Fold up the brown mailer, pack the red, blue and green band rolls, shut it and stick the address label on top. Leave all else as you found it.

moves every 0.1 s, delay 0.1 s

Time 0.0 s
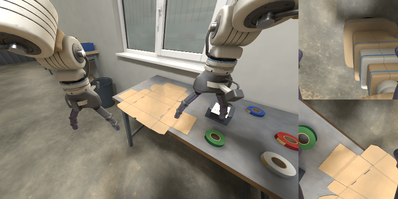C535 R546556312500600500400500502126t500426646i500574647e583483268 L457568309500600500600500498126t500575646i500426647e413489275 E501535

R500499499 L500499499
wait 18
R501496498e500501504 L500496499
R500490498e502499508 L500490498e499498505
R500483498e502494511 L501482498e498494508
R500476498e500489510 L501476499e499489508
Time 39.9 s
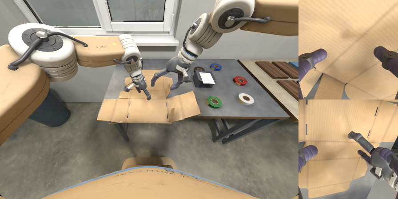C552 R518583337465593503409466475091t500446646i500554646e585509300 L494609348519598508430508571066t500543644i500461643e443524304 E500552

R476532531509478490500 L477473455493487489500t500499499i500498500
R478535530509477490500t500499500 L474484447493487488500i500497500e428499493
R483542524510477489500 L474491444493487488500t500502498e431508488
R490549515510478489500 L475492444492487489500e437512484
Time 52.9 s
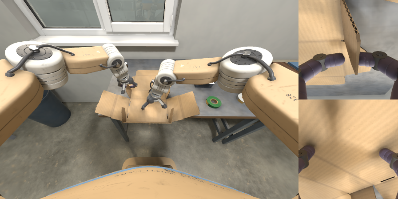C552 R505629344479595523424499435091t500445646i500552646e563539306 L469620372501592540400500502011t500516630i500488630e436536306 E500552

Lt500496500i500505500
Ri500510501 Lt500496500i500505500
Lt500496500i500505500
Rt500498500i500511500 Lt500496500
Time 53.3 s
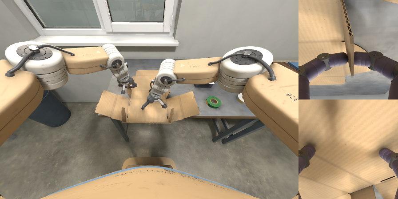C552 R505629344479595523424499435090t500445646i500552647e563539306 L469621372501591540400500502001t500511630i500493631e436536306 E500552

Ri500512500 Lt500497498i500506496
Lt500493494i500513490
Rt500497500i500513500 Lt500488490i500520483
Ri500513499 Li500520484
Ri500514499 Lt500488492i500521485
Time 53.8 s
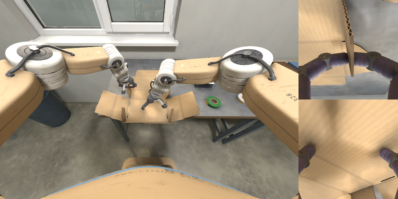C552 R505629344479595523424499435091t500446646i500553647e563539306 L470621372501592540400500502000t500509629i500494630e435537306 E500552

Rt500496500
Ri500514499
Ri500515499 Li500521484
hold
Rt500496499 L498496496
Ri500516498 L498493492
Rt500496499 L499490487
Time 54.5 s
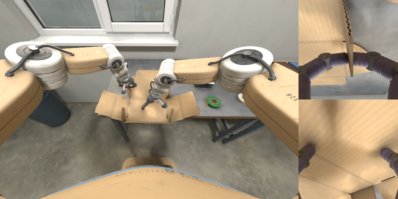C552 R505629344479595523424499435092t500445646i500554647e563539306 L470620372501591540400501502000t500509629i500494631e435536306 E500552

L500489483
L502489478
Rt500501501i500503501 L503490475498500500500
Rt500506501i500489502 L504493471494500501500
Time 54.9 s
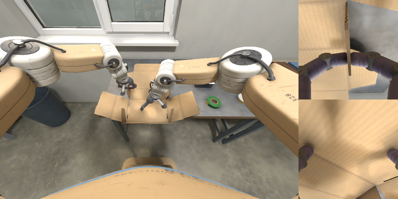C552 R505629343480595524424500435105t500443645i500565645e563539306 L471617365501591541400501501000t500509629i500494631e430532306 E500552

Rt500512502i500479503 L504497469490501501500
Rt500520501i500467502 L504502469488501500500
Rt500529499i500454499 L503506472489500500500e503499501
Rt500529499i500454499 L503510474490501500500
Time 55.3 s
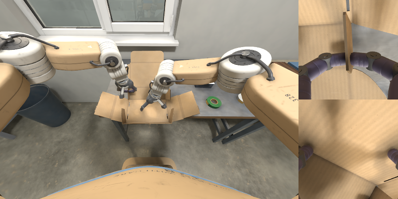C552 R504629344480595524424501435098t500446646i500561646e563539306 L472615354501595530400501501000t500509629i500494631e429531306 E500552

Rt500520499i500464499 L502512477490501501500
Rt500503500i500480499 L501513482491501500500
R505511500t500495501i500490500 L502512487493501500500
R504506501t500490501i500498501 L502510492
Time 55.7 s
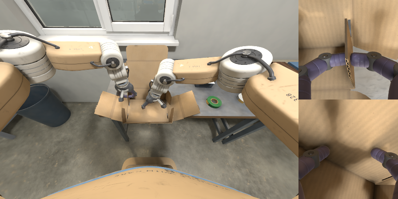C552 R504628344479595524424500435057t500466645i500540646e563539306 L472617347501598520400500501000t500509628i500494631e430531306 E500552

R505500503t500483502i500510502 L502508498
R505499510t500479501i500517501 L502506507
R503500518t500486500i500517500 L502505516
R500500525t500493499i500516499 L501505524499500500500
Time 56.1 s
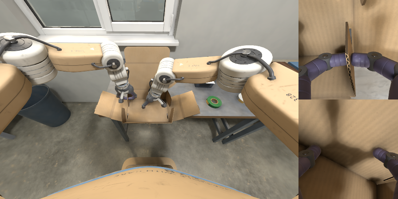C552 R504628346480595523424500435083t500448647i500548647e561539306 L472619347501599517400500501000t500510628i500494630e432532306 E500552

R501500530t500494499i500513499 L501505528
R500500527t500494499i500509499 L501505526
R501495518501499500500t500493499i500508499 L501504519
R500474499500496502500t500488499i500511498 L501504510i500520486
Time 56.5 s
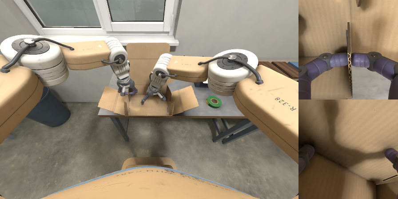C552 R505628355481595523424501435102t500443646i500561646e555540304 L472619356501599516400501501000t500510628i500495629e439533306 E500552

R501449482500494504500i500505500 L500503503
R506434474500493505500t500497500i500499501e545453506
R515433474500492505500t500502501
R532444476499492505500i500496501
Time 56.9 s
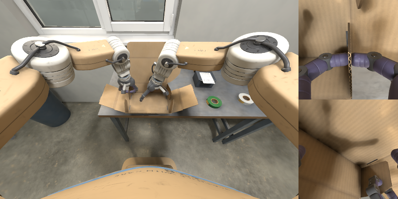C552 R506608350474594522430497429118t500433645i500568646e570524305 L472620359501599516400501501000t500509628i500495630e442534305 E500552

R548457477499492505500
R562472478499492505500
R568484479498492505500
R572492480498492505500e574502470
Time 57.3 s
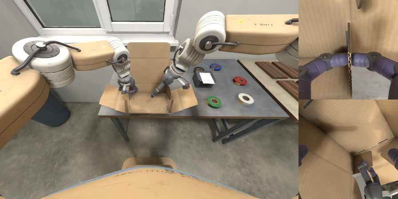C552 R522594342466592519437493423114t500434646i500565647e592518302 L472620359501599516400501501000t500509628i500495630e442534305 E500552

R572496480498492505500e567505464
R571503482499492505500e559510461
R570512483499492505500e549516461
R567521485499492505500e541518463
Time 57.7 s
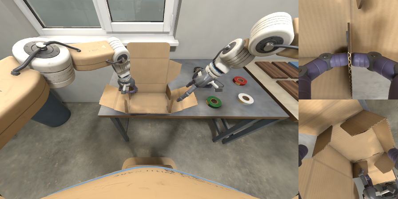C552 R551592335458589514447488416114t500434646i500565647e620521288 L472620359501599516400500501000t500509628i500495630e442534305 E500552

R560530486499492505500
R539543490499492505500
R518551494499493504500
R505537497500496502500
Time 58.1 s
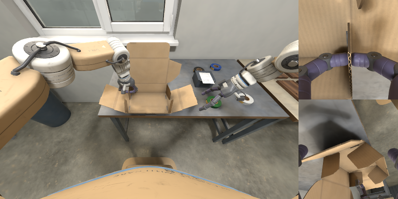C552 R575608330448585507459482410114t500434646i500565647e633532276 L472620359501599516400500501000t500509628i500495630e442534306 E500552

R500513499
hold
R499499499500500500500
R499499499
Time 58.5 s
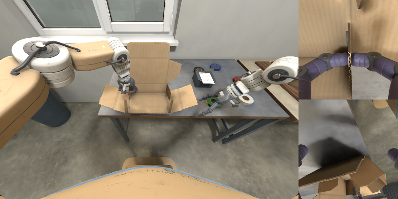C552 R576614329447585506461482409114t500434646i500565647e633534276 L472620359501599516400500501000t500509628i500495630e442534306 E500552

hold
hold
hold
R499498499
R498497499
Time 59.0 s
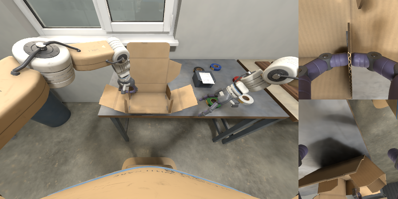C552 R576615329447584506462482409114t500434646i500565647e633534276 L472620359501599516400500501000t500509628i500495630e442534306 E500552

hold
R499498499
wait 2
R478500501500499499500 Lt500486492i500521486
R458499502501499499500t500498500i500502500
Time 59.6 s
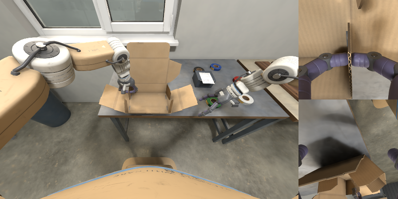C552 R576614329447584506462482409114t500434646i500565647e633534276 L472620359501599516400500501000t500509628i500495630e442534306 E500552

R453484500505503498500
R460468497508506496500i500502500e496485505
R460464496511504491500
R457473497512500486500t500499500i500501500
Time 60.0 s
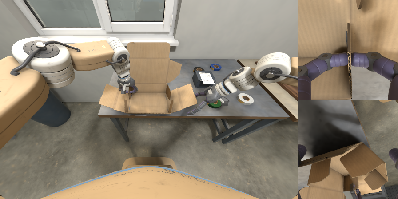C552 R559609330450586513458489410118t500432646i500567647e629532281 L472620359501599516400500501000t500509628i500495630e442534305 E500552

R454485497511499482500 L499504497
R455495497510499480500t500498500i500502500 L499505495
R457504498512499478500 L499506494
R460510498514499477500t500501500i500499500e406483533 L499506494
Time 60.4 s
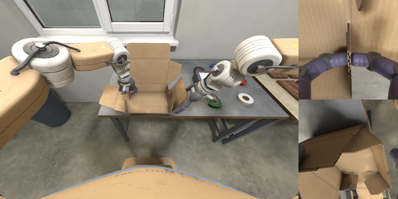C552 R540602329475592529459516410122t500430646i500569647e603520299 L472621358501599517400500501000t500509628i500494630e441535306 E500552

R467513498514496477500t500503500e407487521 L500506494
R475511500512493479500t500507500i500495500e416487507 L500505494
R485507501507495486500t500504501i500496501e446492500
R492503502503498494500t500511503i500485503 Lt500487491i500522484
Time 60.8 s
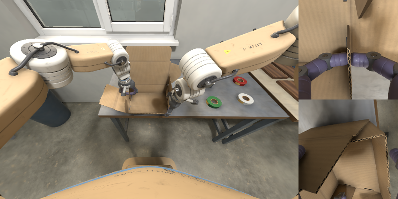C552 R530607329498590543472541413118t500432646i500566647e576515303 L473622357501599517400501501000t500509628i500494630e440535306 E500552

R495500503502500499500t500521503i500469503
R495500504t500530502i500456499 L500502497
R495501503501500500500
R494502502501500500500t500526497i500469491
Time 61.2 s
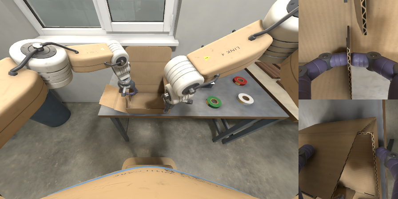C552 R527607332502588548475547415068t500451649i500536649e567515303 L472622357501599517400501501000t500509628i500494630e440535306 E500552

R493501503t500520495i500482493
R492501504500500500500t500512496i500491495
R492501505i500498498
R492501505499501500500t500500499i500502500
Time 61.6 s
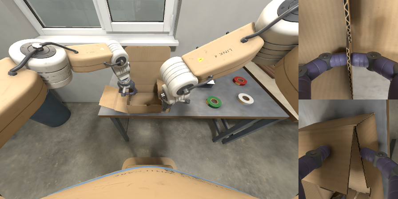C552 R525608333503587549475548416041t500467645i500524645e564516303 L472622357501599517400500501000t500509628i500494631e440535306 E500552

R493503504496498500500t500499501i500500501
R493504503492495500500t500490500i500514500
R494506502490494501500t500495500i500508500
R495507502489493501500t500498499i500505499
